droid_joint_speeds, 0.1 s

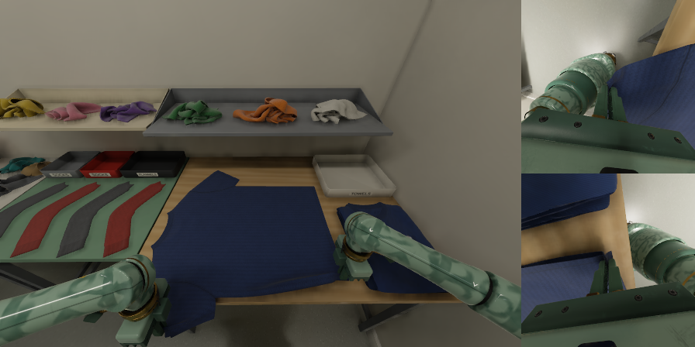R joints 32 49 -53 113 93 -114 -1, 344 -255 56, -11 0 -99, -99 0 11, 4. L joints 26 62 -63 135 89 -107 11, 215 251 69, -18 -1 -98, 98 1 -18, 4. Torso joints 394. Base. Head 0 40. Camera 132 0 640, 77 0 -64, 0 -100 0

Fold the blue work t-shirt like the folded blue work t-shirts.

[-0.16, 0.20, -0.07, 0.35, 0.01, 0.04, 0.28, 1.00, -0.15, 0.14, -0.10, 0.27, -0.08, 0.03, 0.16, 1.00, 0.000, 0.000, 0.000, 0.00, 0.00, 0.00]
